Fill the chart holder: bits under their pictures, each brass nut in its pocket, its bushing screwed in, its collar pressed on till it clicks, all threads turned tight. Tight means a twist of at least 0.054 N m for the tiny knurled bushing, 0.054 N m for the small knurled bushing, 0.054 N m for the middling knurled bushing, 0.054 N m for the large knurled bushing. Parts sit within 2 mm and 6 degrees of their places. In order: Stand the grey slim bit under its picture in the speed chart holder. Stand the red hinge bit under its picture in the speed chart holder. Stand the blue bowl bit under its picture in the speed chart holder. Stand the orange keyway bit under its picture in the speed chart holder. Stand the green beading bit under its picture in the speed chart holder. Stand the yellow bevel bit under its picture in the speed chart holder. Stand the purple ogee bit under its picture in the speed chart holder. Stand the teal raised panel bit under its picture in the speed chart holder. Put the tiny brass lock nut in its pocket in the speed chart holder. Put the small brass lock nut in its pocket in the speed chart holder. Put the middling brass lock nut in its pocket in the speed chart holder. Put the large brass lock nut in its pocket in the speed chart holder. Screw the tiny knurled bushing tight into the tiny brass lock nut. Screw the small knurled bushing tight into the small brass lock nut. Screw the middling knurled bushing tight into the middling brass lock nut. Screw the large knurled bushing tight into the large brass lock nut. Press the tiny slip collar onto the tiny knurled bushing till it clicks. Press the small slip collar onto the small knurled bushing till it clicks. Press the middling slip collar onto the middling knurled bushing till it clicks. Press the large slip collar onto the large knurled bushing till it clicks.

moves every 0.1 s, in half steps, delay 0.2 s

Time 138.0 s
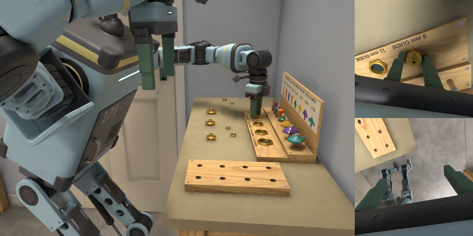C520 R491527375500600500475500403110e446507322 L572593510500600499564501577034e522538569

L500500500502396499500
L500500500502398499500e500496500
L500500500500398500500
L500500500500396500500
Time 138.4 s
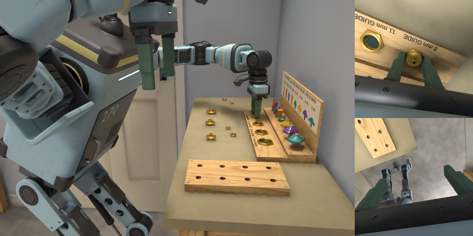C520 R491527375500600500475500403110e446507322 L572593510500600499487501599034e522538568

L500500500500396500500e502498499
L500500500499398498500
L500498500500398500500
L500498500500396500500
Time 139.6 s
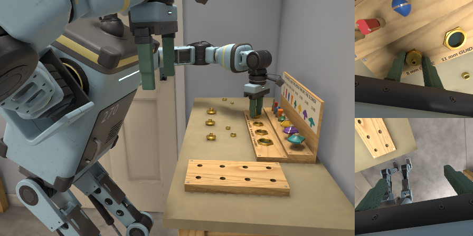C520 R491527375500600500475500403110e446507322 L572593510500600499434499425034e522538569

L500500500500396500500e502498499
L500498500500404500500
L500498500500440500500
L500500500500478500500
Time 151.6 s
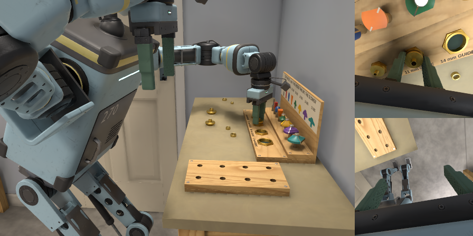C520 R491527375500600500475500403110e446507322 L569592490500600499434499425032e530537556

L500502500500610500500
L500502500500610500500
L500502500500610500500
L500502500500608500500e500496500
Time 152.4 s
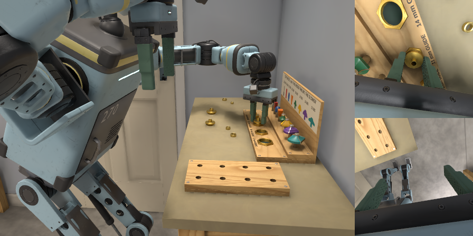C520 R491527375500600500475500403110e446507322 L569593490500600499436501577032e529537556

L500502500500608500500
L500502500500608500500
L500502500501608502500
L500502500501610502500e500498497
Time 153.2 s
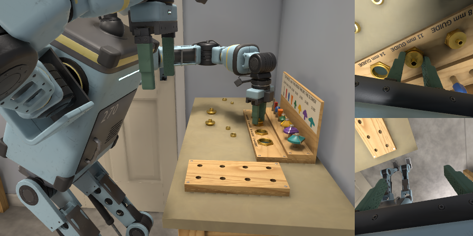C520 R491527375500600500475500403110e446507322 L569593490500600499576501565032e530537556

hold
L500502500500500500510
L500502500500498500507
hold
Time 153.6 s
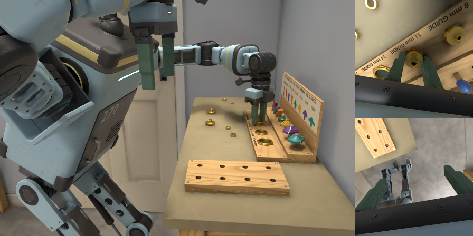C520 R491527375500600500475500403110e446507322 L569593490500600499579501561032e529537556

hold
L500498500500492500500
L500498500500454500500
L500500500500412500500e502496499
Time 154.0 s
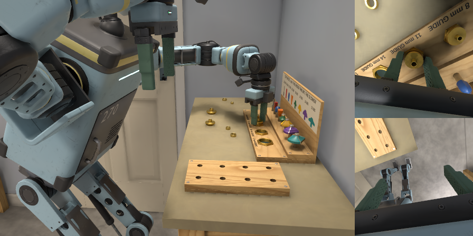C520 R491527375500600500475500403110e446507322 L569593490500600499579501561039e529537556

L500500500500392500500
L500498500500388500500
L500498500500388500500e500498500
L500502500500388500500
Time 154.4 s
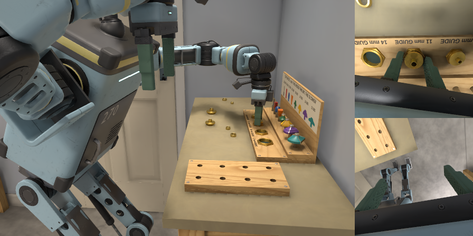C520 R491527375500600500475500403110e446507322 L569593490500600499527501596039e530537556

L500500500500388500500
L500500500500388500500e502498496
L500500500500388500500
L500500500500388500500
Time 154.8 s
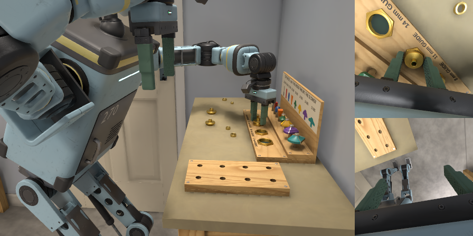C520 R491527375500600500475500403110e446507322 L569593490500600499447501585039e529537556

L500502500500390500500e500498500
L500500500500388500500
L500498500500388500500
L500500500500388500500e500500500
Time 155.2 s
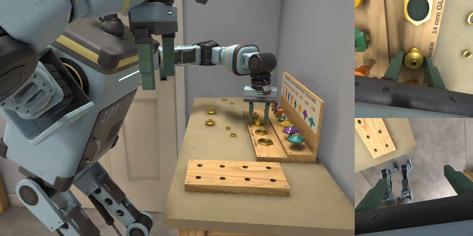C520 R491527375500600500475500403110e446507322 L569593490500600499402500518039e529537556

L500500500500388500500
L500498500500388500500
L500500500500388500500e500498500
L500500500500388500500
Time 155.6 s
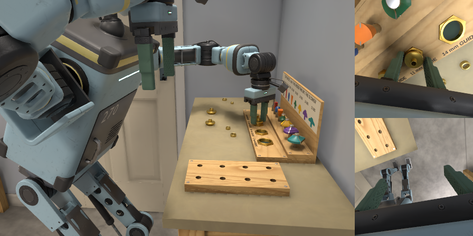C520 R491527375500600500475500403110e446507322 L569593490500600499421499439039e529537556

L500500500500388500500
L500500500500388500500e500498500
L500500500500388500500
L500498500500388500500
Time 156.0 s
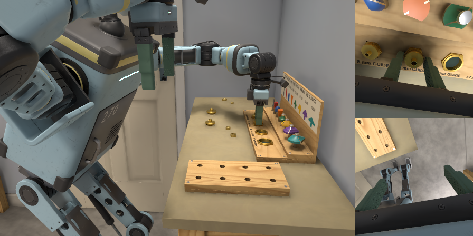C520 R491527375500600500475500403110e446507322 L569593490500600499492499400039e530537556

L500500500500388500500e500498500
L502500499500390500500
L500500500500388500500
L500500500500388500500e500500500
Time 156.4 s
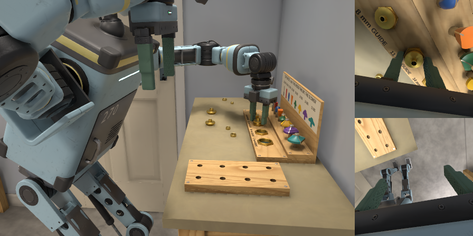C520 R491527375500600500475500403110e446507322 L569592490499600499561500420039e530537556

L500500500499388498500
L500500500500396497500
L498502501500434500500
L500498500500476500500
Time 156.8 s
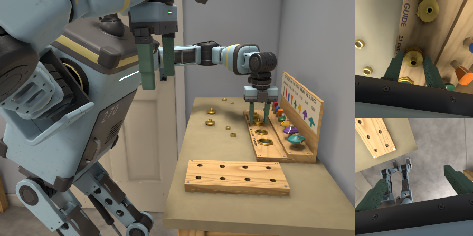C520 R491527375500600500475500403110e446507322 L569592490500600499600500501039e530537556

hold
hold
L499500498500502500489
hold
hold
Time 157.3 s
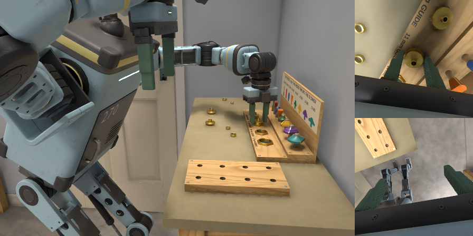C520 R491527375500600500475500403110e446507322 L569592490500600499598500521039e529537556

L500500500
L500500500500508500500e500492500
L500500500500546500493e500492500
L500500500500588500504
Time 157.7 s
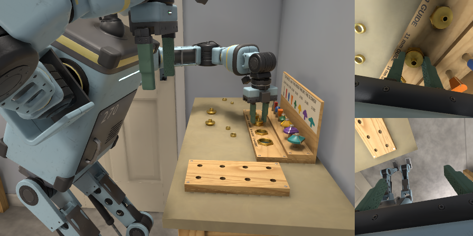C520 R491527375500600500475500403110e446507322 L569592490500600499598500520033e530537556

L500502500500608500500
L500500500501610502500
L500500500501610502500e500496500
L500502500498612501500
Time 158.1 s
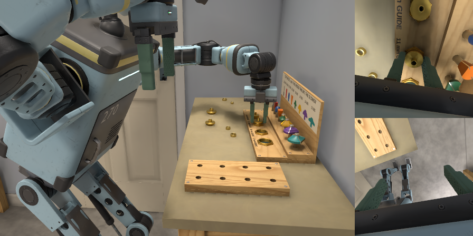C520 R491527375500600500475500403110e446507322 L569592490500600499594500467033e529537556

L500502500498612501500
L500502500500612500500e500498500
L500502500500612500500
L500502500500612500500
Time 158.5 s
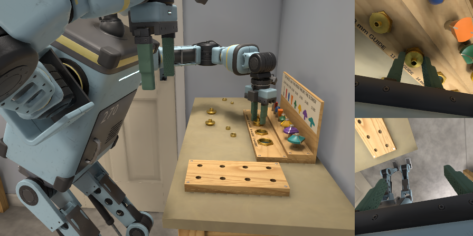C520 R491527375500600500475500403110e446507322 L569592490500600499549499413033e529537556

L500502500500612500500
L500502500500614500500e500496500
L500502500500612500500
L500502500500612500500
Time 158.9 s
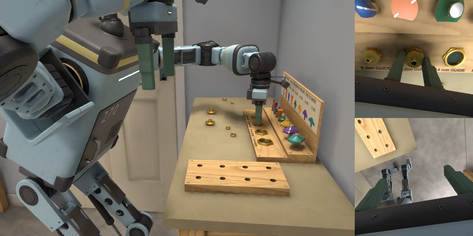C520 R491527375500600500475500403110e446507322 L569592490500600499468499405033e529537556

L500502500500612500500
L500502500500610500500e500496500
L500502500500612500500
L500502500500612500500
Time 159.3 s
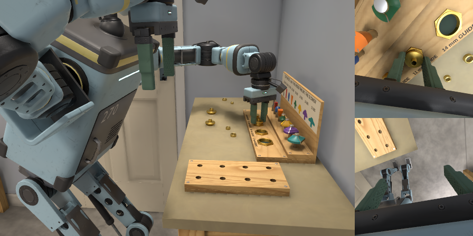C520 R491527375500600500475500403110e446507322 L569592490500600499405499469033e529537556

L500502500500612500500
L500502500500612500500e500496500
L500502500500612500500
L500502500500612500500
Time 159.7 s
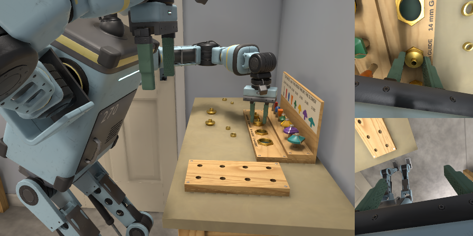C520 R491527375500600500475500403110e446507322 L569593490499600499413500550033e529537556

L500502500500612500500
L500502500500612500500e500496500
L500502500500612500500
L500502500500612500500
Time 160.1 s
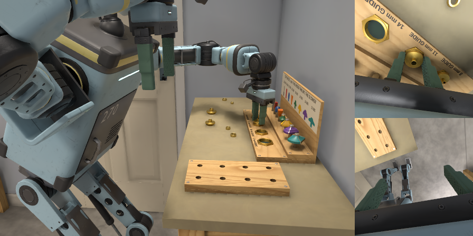C520 R491527375500600500475500403110e446507322 L569593490500600499479501598033e530537556

L500502500500612500500
L500502500500604500500e502498499
L500502500500566500500
L500502500500524500500
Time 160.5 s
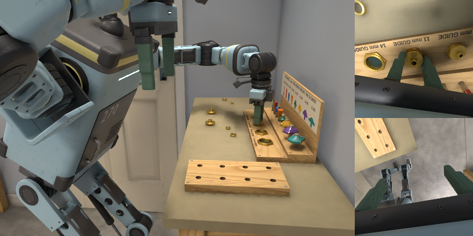C520 R491527375500600500475500403110e446507322 L569593490500600499558501582033e529537556

hold
hold
L500502500500500500510
L500502500500500500506
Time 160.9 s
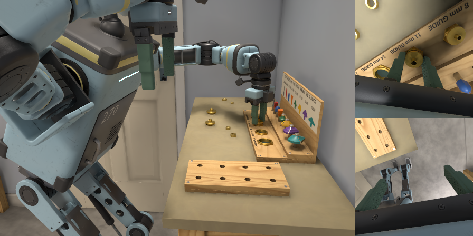C520 R491527375500600500475500403110e446507322 L569593490500600499579501561033e530537556

hold
hold
L500498500500492500500
L500498500500452500500
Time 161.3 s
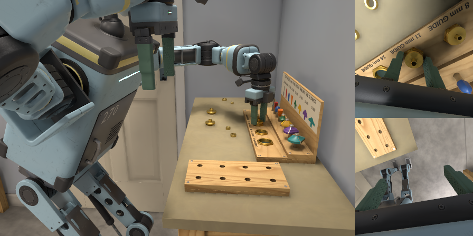C520 R491527375500600500475500403110e446507322 L569593490500600499579501561039e530537556

L500500500500412500500
L500500500500392500500e500498500
L500500500500388500500
L500500500500388500500
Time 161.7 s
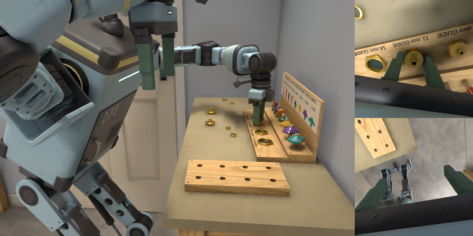C520 R491527375500600500475500403110e446507322 L569593490500600499546501589039e530537556

L500502500500388500500e500498500
L500500500500388500500
L500498500500388500500
L500500500500388500500e500496500
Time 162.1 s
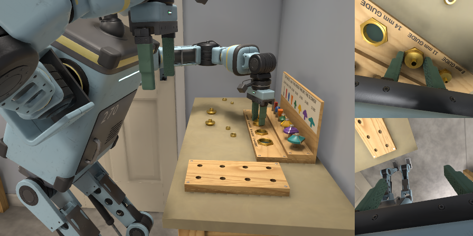C520 R491527375500600500475500403110e446507322 L569593490500600499465501594039e530537556

L500500500500388500500
L500498500500388500500
L500500500500388500500
L500500500500388500500e500496500
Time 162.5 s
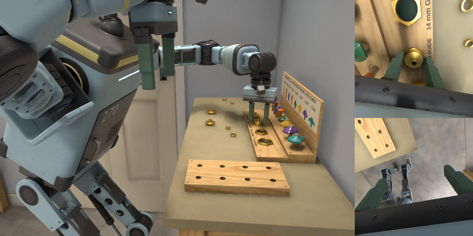C520 R491527375500600500475500403110e446507322 L569593490500600499412500547039e529536556

L500500500500388500500
L500498500500388500500
L500502500500388500500
L500500500500388500500e500498500
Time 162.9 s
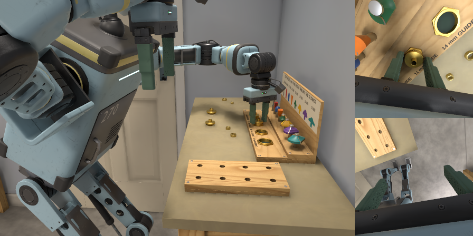C520 R491527375500600500475500403110e446507322 L569592490500600499406500466039e529536556

L500500500500388500500
L500498500500388500500
L500500500500388500500e500498500
L500500500500388500500
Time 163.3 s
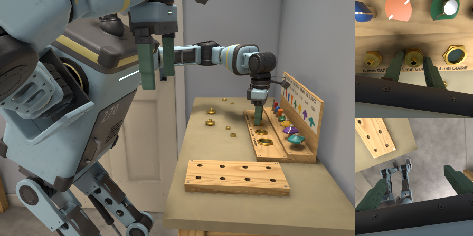C520 R491527375500600500475500403110e446507322 L569593490500600499471499404039e529537556

L500500500500388500500
L500500500500388500500e500498500
L500498500500388500500
L500498500500388500500
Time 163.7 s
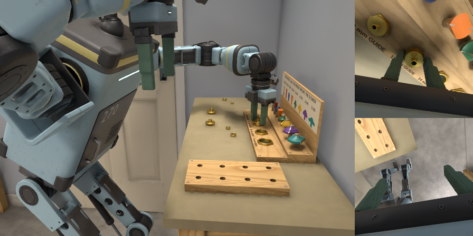C520 R491527375500600500475500403110e446507322 L569593490500600499542500409039e530537556

L500502500500388500500e500500500
L502500499499388498500
L500498500499396498500
L498500501500434500500
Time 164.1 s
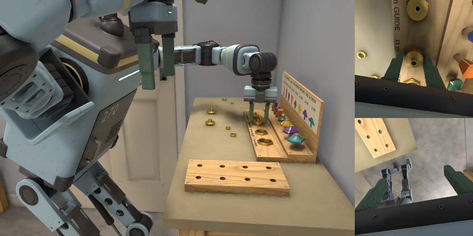C520 R491527375500600500475500403110e446507322 L570592490499600499598501481039e530537556

L500500500
hold
hold
L500500500500500500490
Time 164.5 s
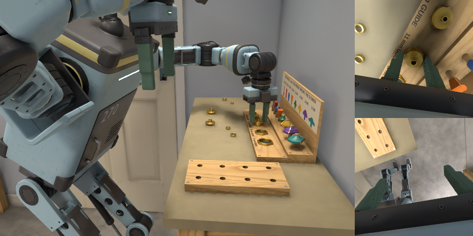C520 R491527375500600500475500403110e446507322 L569592490500600499598501520039e529538556

hold
hold
L500500500500500500493
L500500500500526500500e502492499
L500500500500570500500
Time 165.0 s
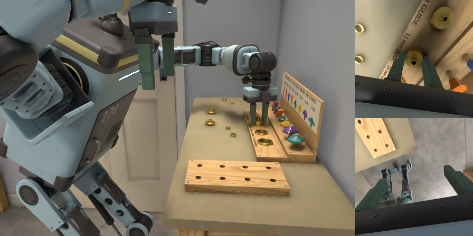C520 R491527375500600500475500403110e446507322 L569592490500600499598501520033e529538556

L500500500500600500500
L500500500500610500500e500498500
L500500500500610500500
L500500500500612500500
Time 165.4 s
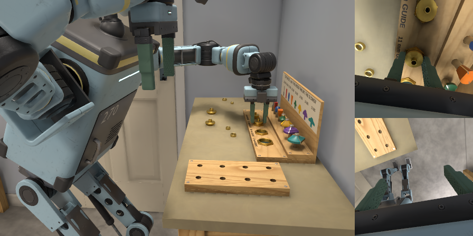C520 R491527375500600500475500403110e446507322 L569592490500600499599500487032e530537556

L500500500500612500500e502498496
L500500500500612500500
L500500500500612500500
L500502500500612500500
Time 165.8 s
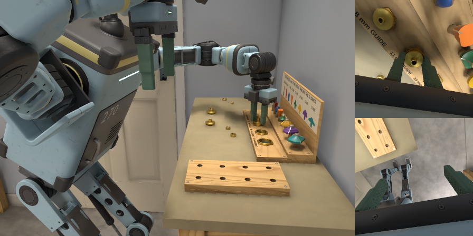C520 R491527375500600500475500403110e446507322 L569592490500600499549499413032e530537556

L500500500500612500500e500496500
L500500500500612500500
L500500500500612500500
L500502500500612500500e500498500
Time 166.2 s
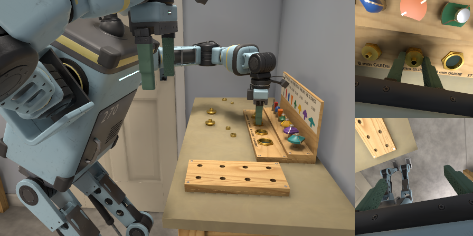C520 R491527375500600500475500403110e446507322 L569592490500600499468499405032e529537556

L500502500500612500500
L500502500500612500500
L500502500500612500500
L500502500500612500500e500496500
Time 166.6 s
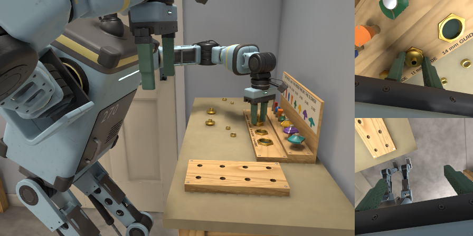C520 R491527375500600500475500403110e446507322 L569593490500600499413499451032e529537556

L500502500500612500500
L500502500500612500500
L500502500500610500500
L500502500500612500500e502496499
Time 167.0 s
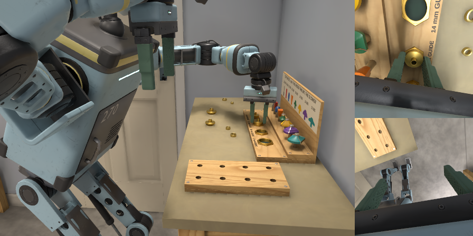C520 R491527375500600500475500403110e446507322 L569593490500600499409500541032e529537556

L500502500500612500500
L500502500500612500500
L500502500500612500500
L500502500500614500500e502496496
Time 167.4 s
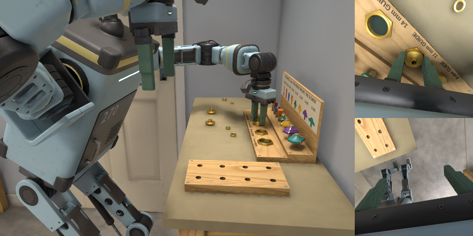C520 R491527375500600500475500403110e446507322 L569593490499600499459501591032e530537556

L500502500500614500500
L500502500500610500500
L500502500500586500500
L500502500500542500500
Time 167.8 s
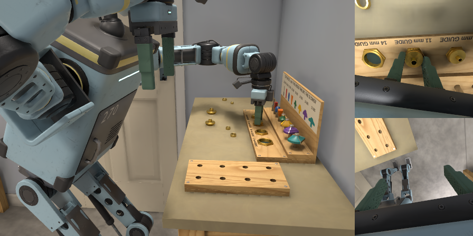C520 R491527375500600500475500403110e446507322 L569593490499600499540501592032e530537556

L500502500500512500500
hold
hold
L500502500500500500510
